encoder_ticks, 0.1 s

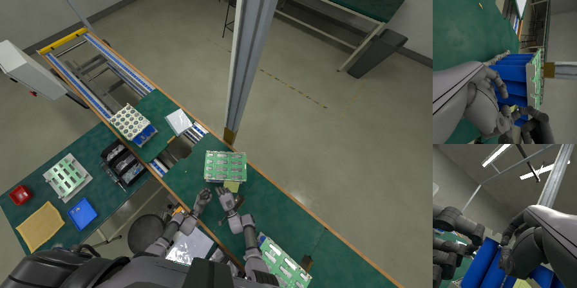R joints -16 -5 54 137 -63 -153, 281 22 934, 66 55 -51, 46 24 85, 0, tips 15 39 108, 21 50 110, 5 45 64, -12 42 58, -28 39 52. L joints -20 -3 48 153 -50 -38, 251 46 920, 65 -73 22, -66 -39 64, 4, tips 16 -32 109, 22 -60 110, 5 -44 74, -11 -40 66, -27 -38 59. Torso joints 742. Base. Camera 215 11 1829, 35 7 -93, 20 -98 0
1871,1987,2662,3604,1329,305,0,15,39,108,21,50,110,5,45,64,-12,42,58,-28,39,52,1823,2017,2600,3788,1474,1611,4,16,-32,109,22,-60,110,5,-44,74,-11,-40,66,-27,-38,59,742,0,0,2048

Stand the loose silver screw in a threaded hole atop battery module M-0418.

1875,1981,2632,3612,1333,251,0,16,43,106,21,46,107,5,45,64,-11,41,58,-27,39,53,1832,2010,2574,3799,1479,1611,4,16,-32,109,22,-60,110,5,-44,75,-11,-40,67,-27,-37,59,742,0,0,2048
